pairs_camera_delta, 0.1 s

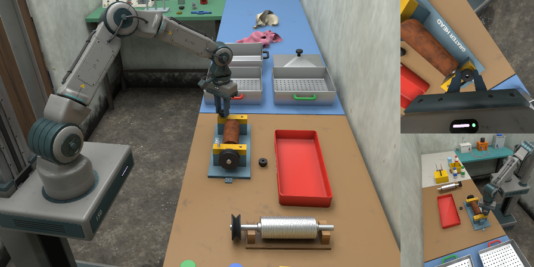R 82 -82 1364, 7 83 55, -73 -33 59, 28. Camera 1647, -5 -83 -55

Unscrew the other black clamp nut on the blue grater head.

position x=+0 y=+1 z=-1 rotation rx=-0.6 ry=-9.1 rz=-6.1 grip=-28
